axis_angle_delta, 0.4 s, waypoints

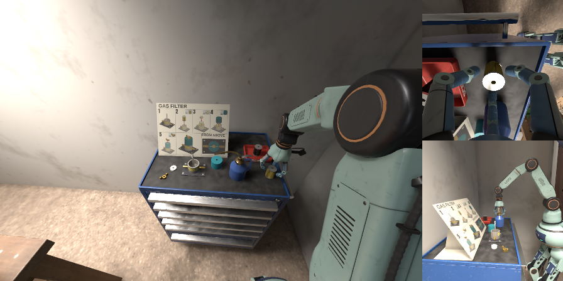R 417 -169 56, 0 0 -100, -70 72 0, 54, tips 0 -35 147, 30 17 147, -30 17 146. Base. Camera 55 194 589, 75 -14 -65, -18 -98 0

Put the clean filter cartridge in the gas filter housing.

position: 0.0 0.0 -0.3; rotation: -0.39 -0.92 -0.01 0.2; gripper: 4.1; thumb: 0.0 0.8 0.0; index: -0.7 -0.3 0.0; middle: 0.6 -0.3 0.0
base: 0.0 0.0 0.0
